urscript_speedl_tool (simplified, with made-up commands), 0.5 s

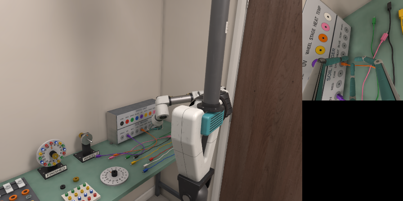R 22 630 1351, -19 70 69, 18 72 -67, 20, tips 0 -22 200, 12 6 199, -11 7 200. Base. Camera 716, 1 29 96, 100 -2 0

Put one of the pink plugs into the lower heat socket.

speedl(in_tool([0.073, 0.004, 0.002, -0.14, 0.77, 0.80]), a=5)
rq_move(226)
set_thumb([0.000, 0.000, 0.000])
set_index([0.000, 0.000, 0.000])
set_middle([0.000, 0.000, 0.000])
set_base([0.000, 0.000, 0.000])
